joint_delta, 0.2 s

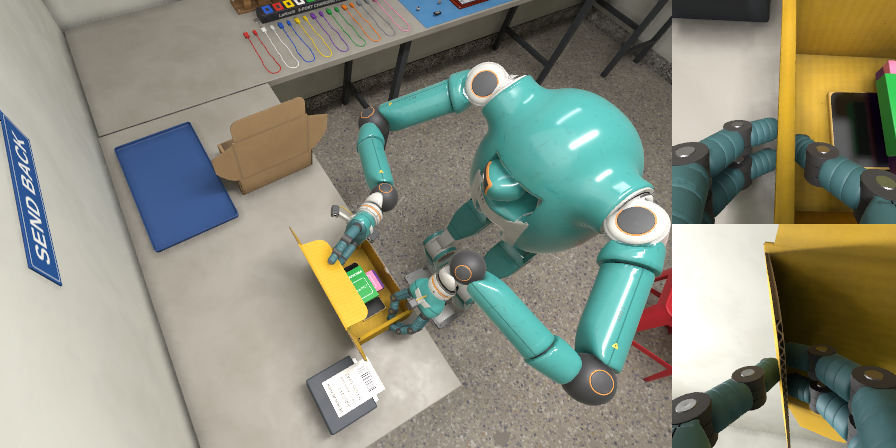R joints 60 43 -46 111 -31 -40 -103, 632 -30 196, 88 44 17, 19 -1 -98, 0, tips 0 -9 145, 12 5 145, -12 6 146. L joints 76 53 -55 120 -137 90 -14, 539 125 48, 58 -2 -82, -2 -100 1, 4, tips 0 11 145, 12 -10 146, -12 -10 146. Torso joints 435. Base. Camera 817 239 956, -27 -40 -88, -87 49 5

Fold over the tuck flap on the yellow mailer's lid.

R464442521444373525533500t500518490i500489494m500490495 L501501501501501501500496t500482491i500514494m500512494 B500500500
